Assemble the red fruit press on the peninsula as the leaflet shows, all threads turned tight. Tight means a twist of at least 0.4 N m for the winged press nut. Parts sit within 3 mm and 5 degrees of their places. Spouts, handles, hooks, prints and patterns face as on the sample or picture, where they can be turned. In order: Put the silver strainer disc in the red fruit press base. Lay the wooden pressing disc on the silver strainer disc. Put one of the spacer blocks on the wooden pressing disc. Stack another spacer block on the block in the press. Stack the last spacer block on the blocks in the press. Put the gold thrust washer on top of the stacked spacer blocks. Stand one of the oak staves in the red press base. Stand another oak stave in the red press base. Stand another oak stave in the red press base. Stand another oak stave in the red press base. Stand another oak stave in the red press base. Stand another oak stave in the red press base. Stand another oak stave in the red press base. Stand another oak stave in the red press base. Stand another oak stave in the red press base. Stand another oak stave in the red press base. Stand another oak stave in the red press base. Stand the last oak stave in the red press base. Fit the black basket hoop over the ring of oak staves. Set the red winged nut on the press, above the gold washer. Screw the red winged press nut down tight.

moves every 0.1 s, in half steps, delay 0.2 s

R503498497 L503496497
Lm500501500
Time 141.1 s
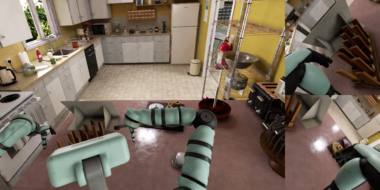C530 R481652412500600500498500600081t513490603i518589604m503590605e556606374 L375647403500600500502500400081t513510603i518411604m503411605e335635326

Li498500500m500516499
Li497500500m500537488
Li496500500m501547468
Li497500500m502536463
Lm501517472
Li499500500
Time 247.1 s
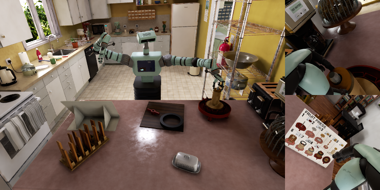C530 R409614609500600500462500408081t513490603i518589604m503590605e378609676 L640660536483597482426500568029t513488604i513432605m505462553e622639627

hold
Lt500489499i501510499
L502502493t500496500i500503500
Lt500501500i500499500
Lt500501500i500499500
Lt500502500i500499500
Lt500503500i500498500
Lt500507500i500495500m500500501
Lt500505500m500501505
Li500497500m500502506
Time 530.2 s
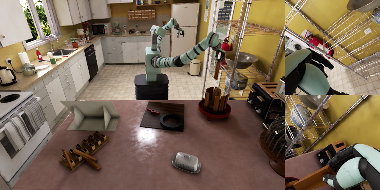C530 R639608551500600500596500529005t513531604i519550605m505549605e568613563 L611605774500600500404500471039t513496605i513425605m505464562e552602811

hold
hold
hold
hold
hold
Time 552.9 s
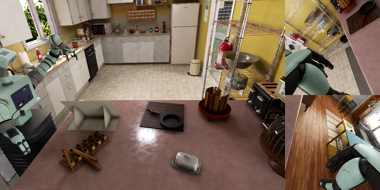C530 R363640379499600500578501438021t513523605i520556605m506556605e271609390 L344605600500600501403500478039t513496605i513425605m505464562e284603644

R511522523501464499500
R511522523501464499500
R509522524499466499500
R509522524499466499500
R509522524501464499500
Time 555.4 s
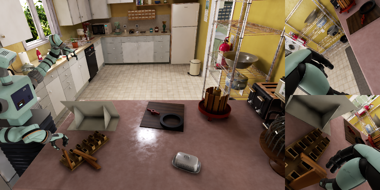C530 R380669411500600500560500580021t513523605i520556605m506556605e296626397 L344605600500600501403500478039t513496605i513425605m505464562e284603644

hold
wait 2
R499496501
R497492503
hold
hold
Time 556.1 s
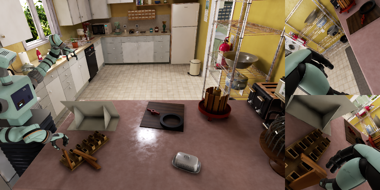C530 R380669411500600500560500580021t513523605i520556605m506556605e296626397 L344605600500600501403500478039t513496605i513425605m505464562e284603644

hold
R497510503
R498524507500498500500
R498532507
R497536506
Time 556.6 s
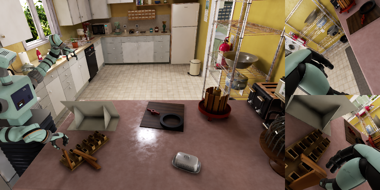C530 R380670412500600500560500580021t513523605i520556605m506556605e296628397 L344605600500600501403500478039t513496605i513425605m505464562e284603644

R497532503500500497500
R496524501
R496512501
hold
R499496501
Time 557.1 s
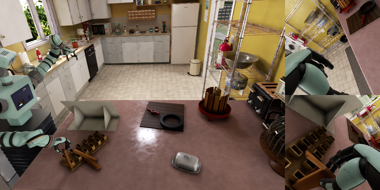C530 R380679413501600500560499580021t513523605i520556605m506556605e296631396 L344605600500600501403500478039t513496605i513425605m505464562e284603644

hold
Rt500503500i500498500m500498500
Rt500506500i500496500m500496500
Rm500496500
Rt500505500i500496500m500495500
Rt499504500i500496500m500495500
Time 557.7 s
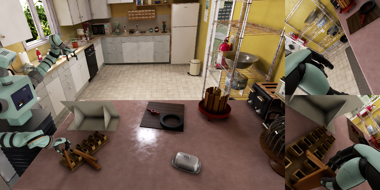C530 R380679413501600500560499580014t513527605i520553605m506553605e296631396 L344605600500600501403500478039t513496605i513425605m505464562e284603644

Ri500496500
Rt500503499i500499500m499499500
Rt501511496i499497499m499497498
Rt502517493i499494497m499494496
Rm500493496
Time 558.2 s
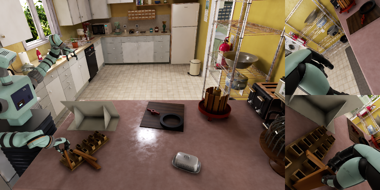C530 R380679413501600500560499580008t513530604i520550605m505550605e296631396 L344605600500600501403500478039t513496605i513425605m505464562e284603644

Ri499492497m500492496
Rt501515494
hold
hold
R497492500
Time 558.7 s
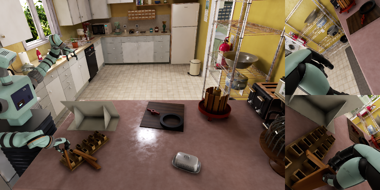C530 R380679413501600500560499580006t513532604i520550605m506550605e296631396 L344605600500600501403500478039t513496605i513425605m505464562e284603644

R497488500
R499484501
R499480501
R497478500
R497480500
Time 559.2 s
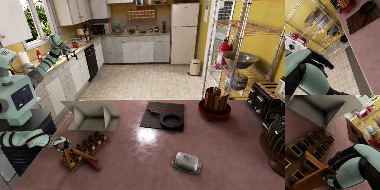C530 R380677413501600500560499580006t513532604i520550605m506550605e296630396 L344605600500600501403500478039t513496605i513425605m505464562e284603644

R499486501
hold
hold
hold
R497480500
R496458498500502500500
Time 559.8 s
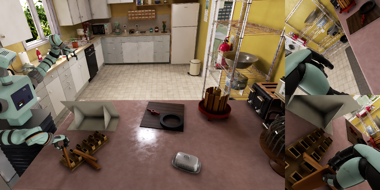C530 R380674413501600500560499580006t513532604i520550605m506550605e296629396 L344605600500600501403500478039t513496605i513425605m505464562e284603644

R494440494500510500500e496468501 Le503502500
R495428489500520500500
R493426481500528500500
R492428480500532500500
R493430479500534500500
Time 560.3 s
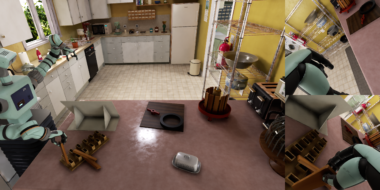C530 R380661411501600500568499573006t513532604i520550605m506550605e293621395 L344605600500600501403500478039t513496605i513425605m505464562e284603644

R492430477500534500500
R492428477500534500500
R492428477500532500500
R493426476500532500500
R493424476500534500500
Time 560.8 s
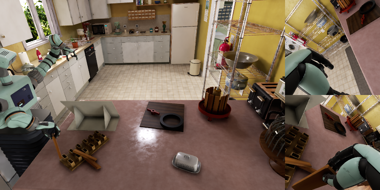C530 R378642404500600500588500548006t513532604i520550605m506550605e288613395 L344605600500600501403500478039t513496605i513425605m505464562e284603644

R492422477500534500500
R491420476499534501500e504464516
R492420474499534501500e505464520
R493422476499532499500e511466520
R493436481499524499500
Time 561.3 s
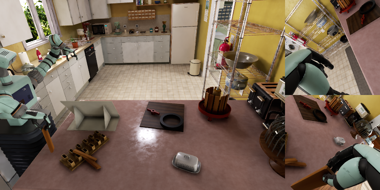C530 R377621397500600500599500517006t513532604i520550605m506550605e288604398 L344605600500600501403500478039t513496605i513425605m505464562e284603644

R493454487500518500500
R496474493500510500500
R497490497
hold
hold
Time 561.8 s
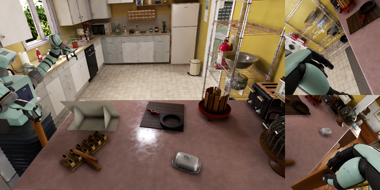C530 R376609393500600501600500500006t513532604i520550605m506550605e290600401 L344605600500600501403500478039t513496605i513425605m505464562e284603644

hold
B500503500
B500509500
B500515500
B499521500
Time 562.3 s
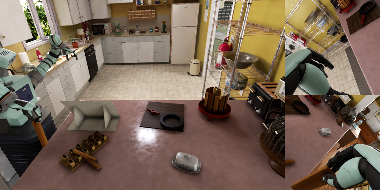C530 R376609393500600501600500500006t513532604i520550605m506550605e290600403 L344605601500600501403500478039t513496605i513425605m505464562e284603646

R498492513497500500500 B499528500
B499534500
R497494508 B499538500
B499543499
B499548499
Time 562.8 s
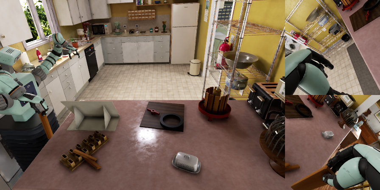C530 R377609411500600500600500500006t513532604i520550605m506550605e290600419 L345605618500600501403500478039t513496605i513425605m505464562e285603662

B499553500
B498558500
B498561500
B498564500
B498566499
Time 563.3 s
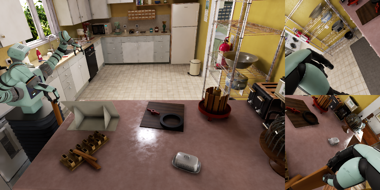C530 R378609440500600500600500500006t513532604i520550605m506550605e292600449 L347605648500600501402500478039t513496605i513425605m505464562e286603692

Rt502514494 B498569499
B498570500
B498571500
B499572499
B499572499
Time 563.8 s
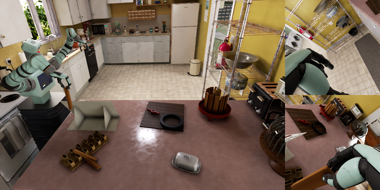C530 R380609479500600500600500499006t513532604i520550605m506550605e293600487 L349605686500600501402500478039t513496605i513425605m505464562e289603730

B498571500
B498570500
B498569500
B498566499
B498563499
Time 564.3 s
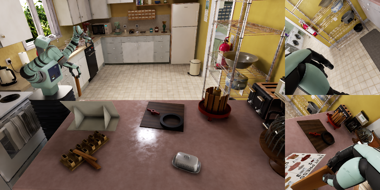C530 R382609518500600500600500499006t513532603i520550605m506550604e295600527 L351605726500600501402500478039t513496605i513425605m505464562e291603769

B498560500
Rt501514495i498491497 B499556500
B499552500
B499548500
B499543500
